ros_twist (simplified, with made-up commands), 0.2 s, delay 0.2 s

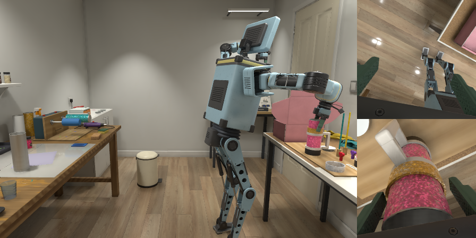R 307 -397 170, -22 12 -97, -51 -86 1, 96. L 388 334 537, 0 0 -100, 0 -100 0, 110. Base. Camera -811 -1513 472, 24 95 -18, 97 -24 0

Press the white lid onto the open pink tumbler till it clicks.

right_twist: {linear: {x: 0.081, y: 0.019, z: 0.173}, angular: {x: -0.02, y: -0.12, z: 0.12}}
right_gripper: {position: 0.096}
left_twist: {linear: {x: 0.000, y: 0.000, z: 0.000}, angular: {x: 0.00, y: 0.00, z: 0.00}}
left_gripper: {position: 0.110}
cmd_vel: {linear: {x: 0.000, y: 0.000}, angular: {z: 0.00}}
